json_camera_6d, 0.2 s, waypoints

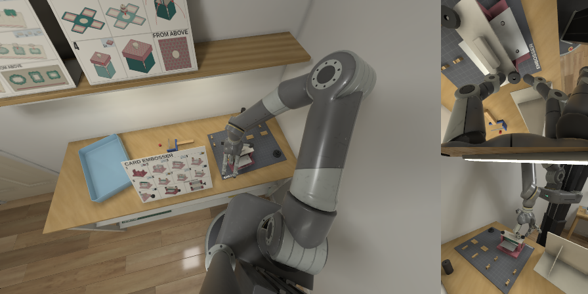R 67 52 930, -1 50 87, -16 85 -49, 36, tips 0 -31 176, 30 124 157, 0 29 178, -30 125 157. Base. Head 20 61. Camera 978, 0 -49 -87
{"arm": {"position": [0.067, 0.052, 0.930], "rotation": [0.987, 0.144, -0.071, -0.161, 0.855, -0.494], "gripper": 0.036, "thumb": [0.000, -0.031, 0.176], "index": [0.030, 0.124, 0.157], "middle": [0.000, 0.029, 0.178], "ring": [-0.030, 0.125, 0.157]}, "base": [0.000, 0.000, 0.000], "head": [0.353, 1.058]}

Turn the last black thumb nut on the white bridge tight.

{"arm": {"position": [0.066, 0.051, 0.931], "rotation": [0.986, 0.149, -0.074, -0.166, 0.854, -0.494], "gripper": 0.022, "thumb": [0.000, -0.026, 0.176], "index": [0.030, 0.124, 0.157], "middle": [0.000, 0.021, 0.178], "ring": [-0.030, 0.124, 0.157]}, "base": [0.000, 0.000, 0.000], "head": [0.352, 1.058]}
